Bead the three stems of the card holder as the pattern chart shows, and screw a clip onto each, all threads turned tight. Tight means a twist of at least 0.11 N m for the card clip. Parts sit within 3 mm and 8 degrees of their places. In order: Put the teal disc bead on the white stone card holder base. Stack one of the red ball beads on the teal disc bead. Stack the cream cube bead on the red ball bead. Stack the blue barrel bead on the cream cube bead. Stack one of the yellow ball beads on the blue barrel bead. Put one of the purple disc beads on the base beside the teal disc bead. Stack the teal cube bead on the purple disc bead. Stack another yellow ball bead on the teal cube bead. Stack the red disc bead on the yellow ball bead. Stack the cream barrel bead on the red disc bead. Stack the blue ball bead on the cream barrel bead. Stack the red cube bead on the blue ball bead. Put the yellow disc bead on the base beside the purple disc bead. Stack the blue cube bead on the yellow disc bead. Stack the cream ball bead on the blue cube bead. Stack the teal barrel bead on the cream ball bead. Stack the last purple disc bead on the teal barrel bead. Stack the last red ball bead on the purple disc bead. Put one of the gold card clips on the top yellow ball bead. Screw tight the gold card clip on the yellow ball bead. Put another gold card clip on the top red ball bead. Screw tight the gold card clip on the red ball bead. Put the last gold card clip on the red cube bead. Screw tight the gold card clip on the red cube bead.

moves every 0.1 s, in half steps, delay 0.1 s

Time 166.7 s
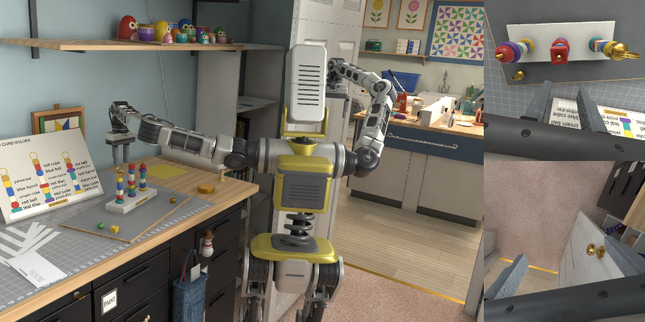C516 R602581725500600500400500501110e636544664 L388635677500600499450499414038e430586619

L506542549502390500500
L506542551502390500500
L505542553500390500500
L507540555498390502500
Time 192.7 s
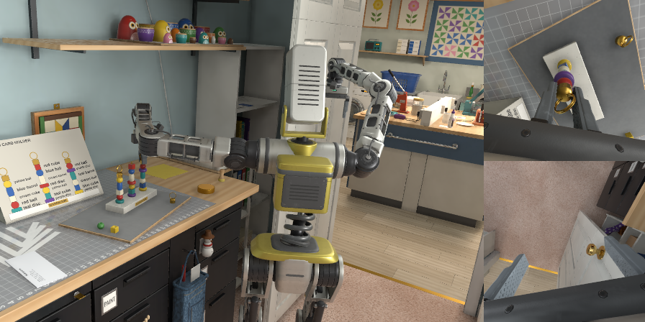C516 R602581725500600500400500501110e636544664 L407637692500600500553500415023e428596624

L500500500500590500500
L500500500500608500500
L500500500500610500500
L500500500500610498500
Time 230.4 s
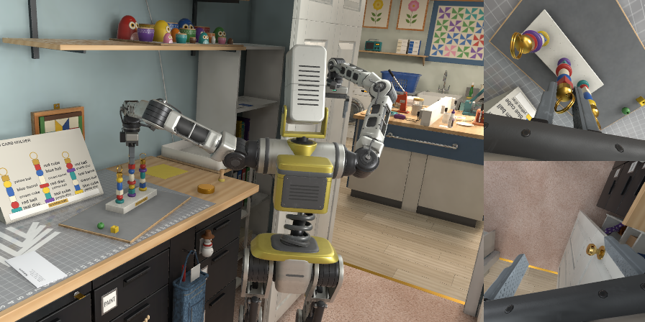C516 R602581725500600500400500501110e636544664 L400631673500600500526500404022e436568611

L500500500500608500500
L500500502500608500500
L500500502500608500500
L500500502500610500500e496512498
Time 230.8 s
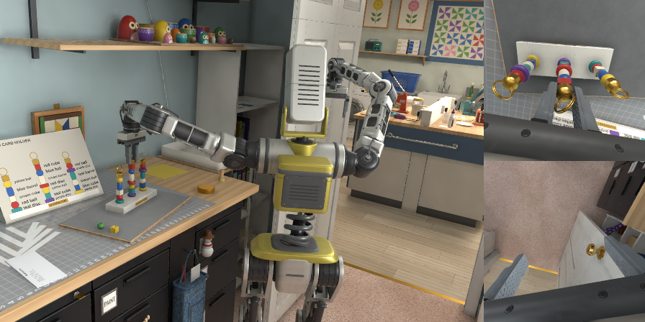C516 R602581725500600500400500501110e636544664 L400631673500600500442500419022e434573610

L500500502500610500500
L500500502500608500500
L500500502500608500500
L500500502500610500500
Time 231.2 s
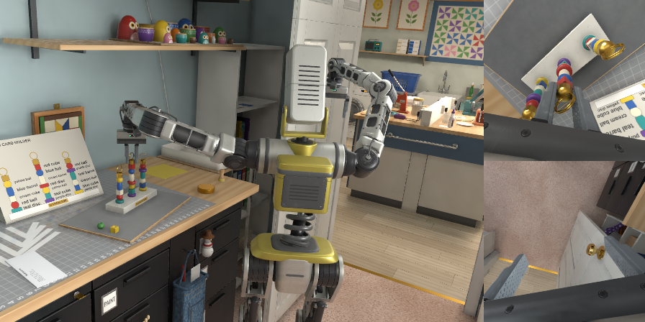C516 R602581725500600500400500501110e636544664 L400631673500600500401500485022e433576609

L500500502500610500500
L500500502500608498500
L500500502500608498500
L500500502500608500500
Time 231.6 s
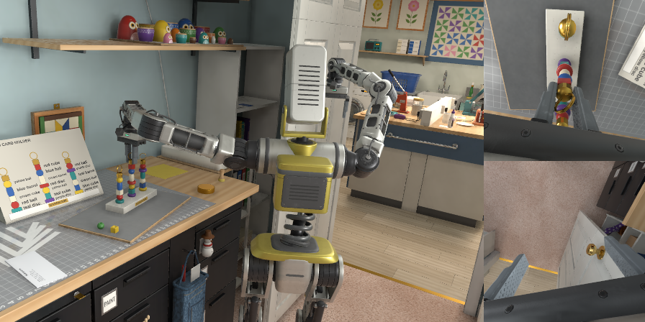C516 R602580725500600500400500501110e636544664 L400632673500600500415500552022e432579609

L502500502500610500500
L502500502500610500500
L502500502500608498500
L502500502500608498500
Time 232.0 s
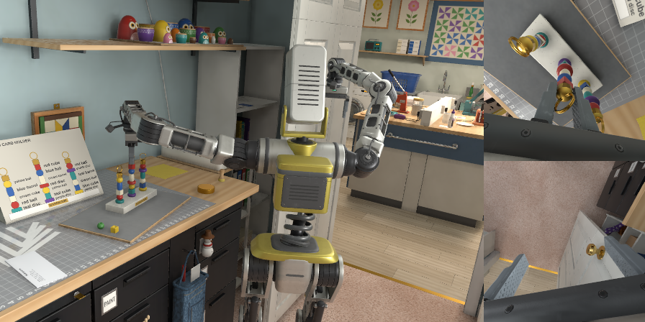C516 R602580725500600500400500501110e636544664 L400632673500600500487500599022e432581609

L502500500500608500500
L502500500502610500500
L502500500500602498513
L502500500500564498500
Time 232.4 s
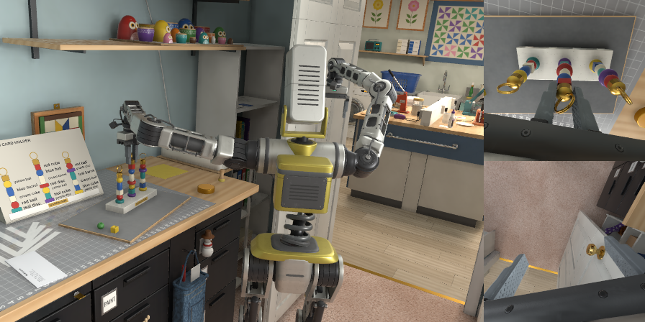C516 R602581725500600500400500501110e636544664 L400632673500600500562500579022e431583608

L500500500500524500500
hold
L500500500500492500500
L500500500500456500500
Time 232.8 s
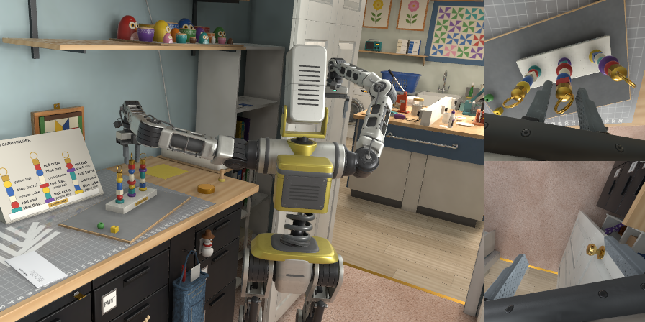C516 R602581725500600500400500501110e636544664 L400632673500600500575500566035e431584609

L500500500500416500500
L500500500500394500500e504486499
L500500500500390500500
L500500500500392500500
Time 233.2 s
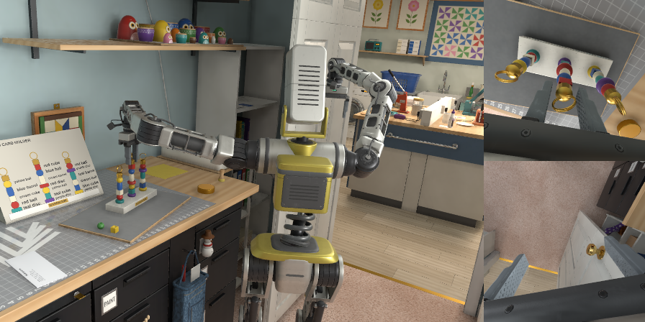C516 R602581725500600500400500501110e636544664 L400632673500600500524500597035e431582609

L500500500500392500500
L500500500500392500500
L500500500500390500500
L500500500500390500500
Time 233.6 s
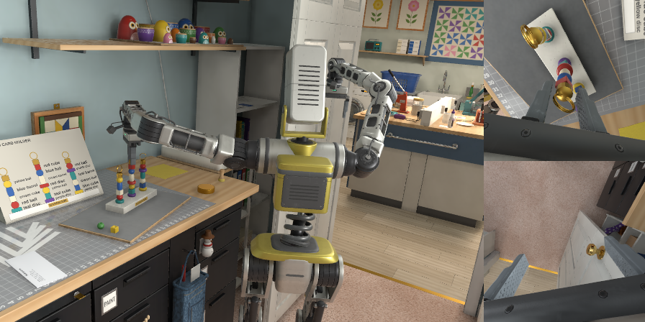C516 R602581725500600500400500501110e636544664 L400632673500600500457500590035e432580609

L500500500500392500500
L500500500500392500500
L500500500500390500500e506482503
L500500500500390500500
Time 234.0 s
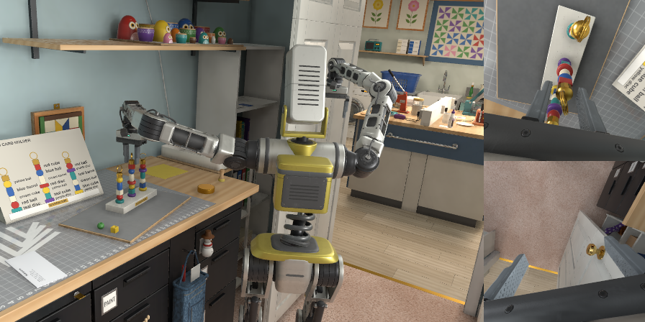C516 R602581725500600500400500501110e636544664 L400632673500600500402500522035e432578609

L500500500500392500500
L500500502500392500500
L500500500500392500500
L500498500500390500500
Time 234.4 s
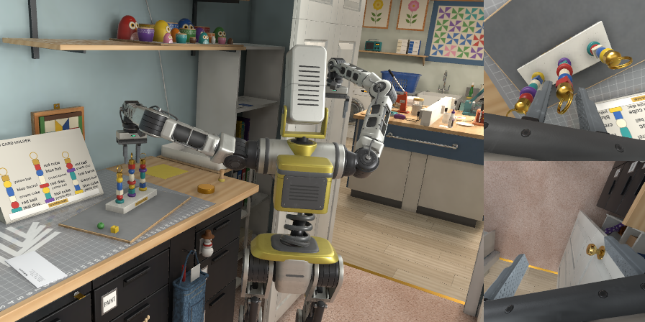C516 R602581725500600500400500501110e636545664 L400632673500600500416500446035e433575609

L500500500500390500500
L500500500500392500500e507478505
L500500498500392500500
L500500500500392500500
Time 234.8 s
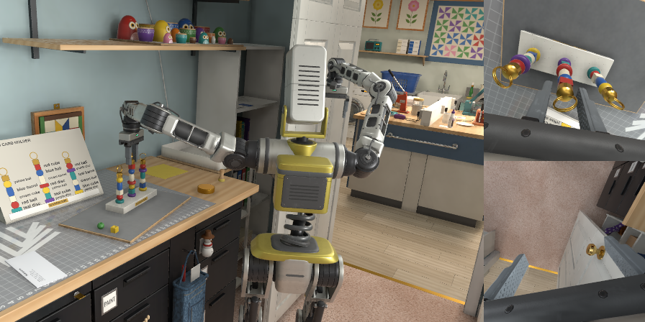C516 R602580725500600500400500501110e636544664 L400632673500600500480500402035e435572610

L500500500500390500500
L500500500500390500500e511474509
L500500500500392500500
L500500500500392500500
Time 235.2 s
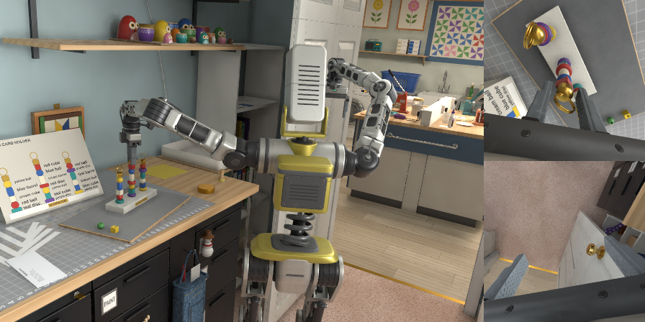C516 R602581725500600500400500501110e636544664 L400632673500600500557500418035e436567612

L500500500500392500500
L500500500500390500500e516470514
L500500500500398500500
L500498500500436502500
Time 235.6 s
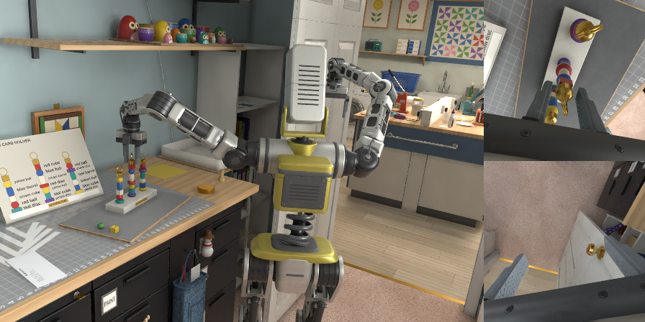C516 R602581725500600500400500501110e636544664 L400632673500600500598500483035e439562615

L500498500500476500500
L500500500
L500502500500500500483
hold
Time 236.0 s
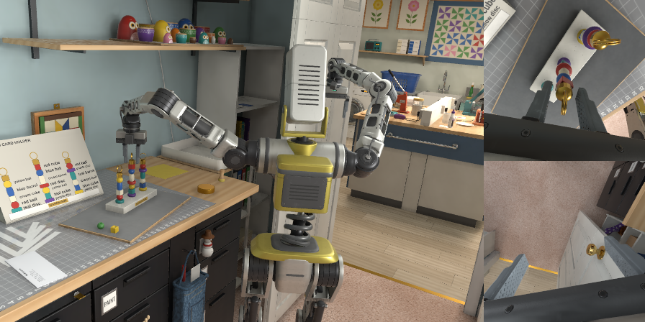C516 R602581725500600500400500501110e636544664 L400632673501600500600499502033e440560616

hold
hold
L500500500500500500495
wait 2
L500500500500544500500
L500500500500588500500
L500500500500606500500
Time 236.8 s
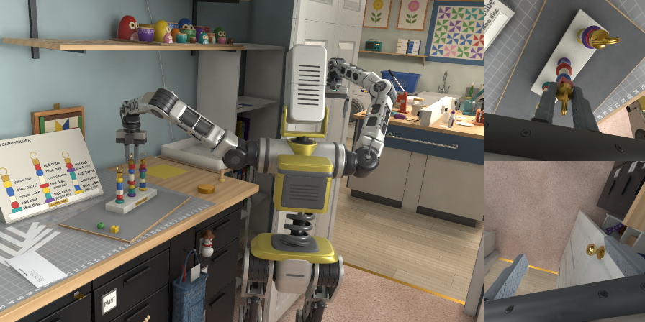C516 R603581725500600500400500501110e636544664 L400632673500600500600500490022e440561615

L500500500502608500500e490522487
L500500500502608500500
L500500500500608500500
L500500500500606500500
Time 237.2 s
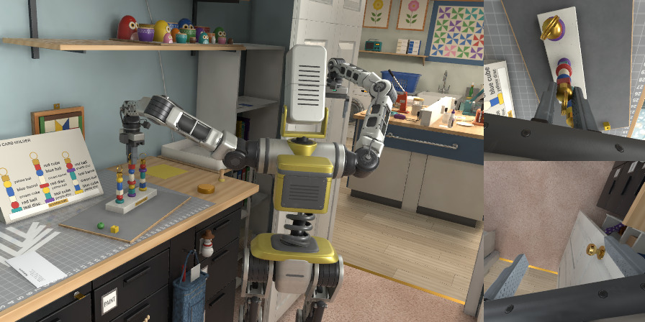C516 R603581725500600500400500501110e636544664 L400632673500600500564500423022e437566612

L500500500500606500500
L500500500500608500500
L500500500500608500500e495514495
L500500502500608500500
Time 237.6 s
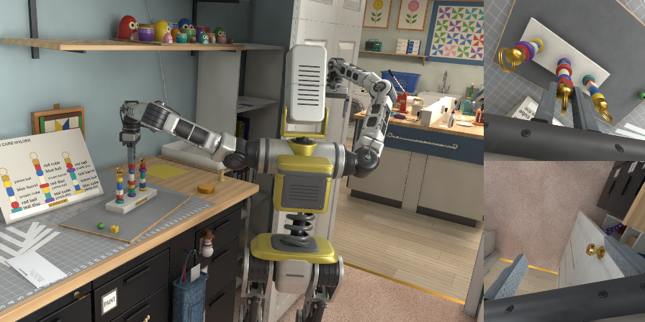C516 R602581725500600500400500501110e636544664 L400632673500600500500500400022e435571610

L500500502500608500500
L500500502500606500500
L500500502500606500500
L500500502500608500500
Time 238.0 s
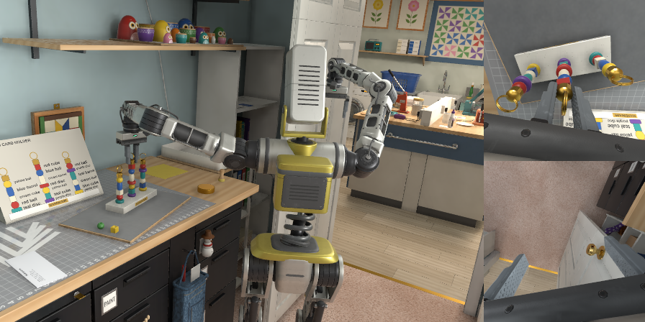C516 R602580725500600500400500501110e636544664 L400632673500600500423500436022e434574609

L500500502500608500500
L500500502500608500500
L500500502500608500500
L500500502500608500500
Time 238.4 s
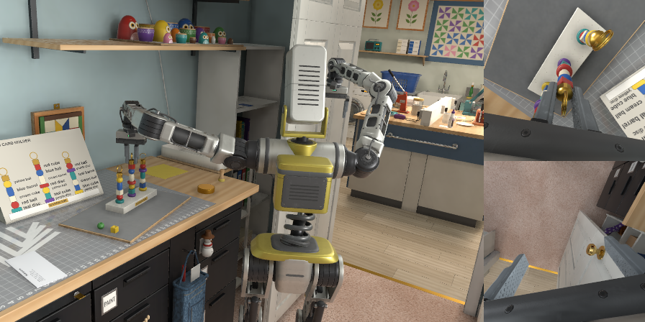C516 R602580725500600500400500501110e636544664 L400632673500600500400500510022e433578609

L500500502500608498500
L500500502500608498500
L500500500500608500500
L498500500502608502500
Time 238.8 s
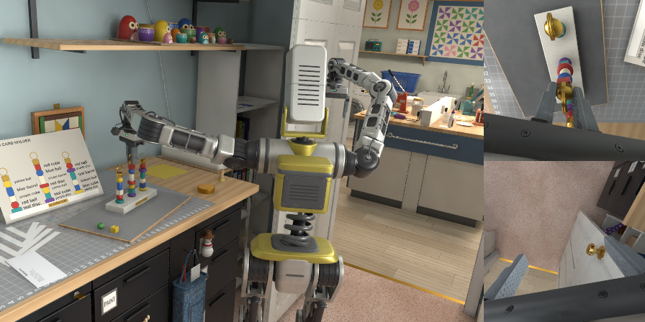C516 R603581725500600500400500501110e636544664 L400632673501600500436501577023e432581609

L500500500502602500500
L500500500500564500500
L500500500500524500500
L500500502500506500500
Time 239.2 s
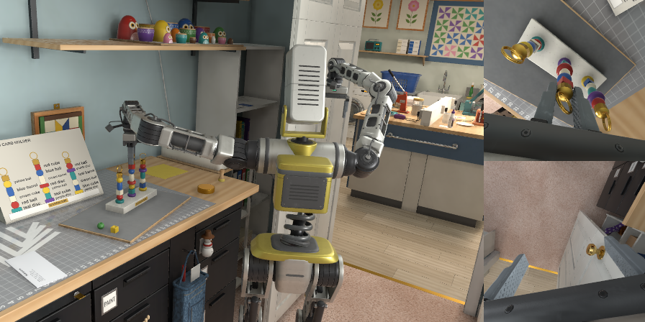C516 R602581725500600500400500501110e636544664 L400632673500600500496500600023e431582608

hold
L500500500500502500514
hold
L500500500
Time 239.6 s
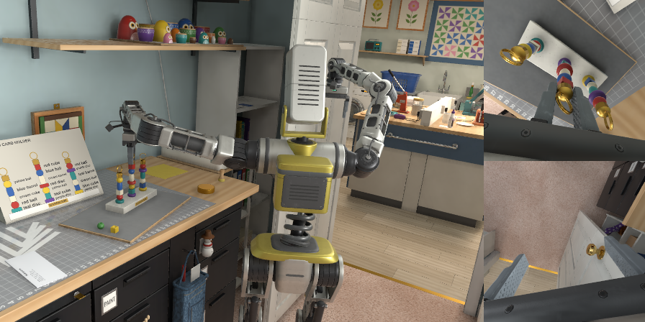C516 R602581725500600500400500501110e636544664 L400632673500600500498500600023e431582608

hold
L500496500e502492502
L500474500
L504450499
